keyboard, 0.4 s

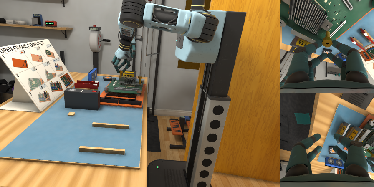R -61 228 1355, 0 100 -1, 31 -1 -95, 30, tips 19 -23 131, 19 23 131, -19 23 131, -19 -23 131. L -106 272 1123, -20 94 28, -84 -1 -54, 19, tips 18 17 131, 19 -18 131, -19 -7 127, -19 7 128. Base. Camera 396, 2 35 94, 100 -6 0

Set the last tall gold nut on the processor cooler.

L> d2 f8 s6 l3 x15
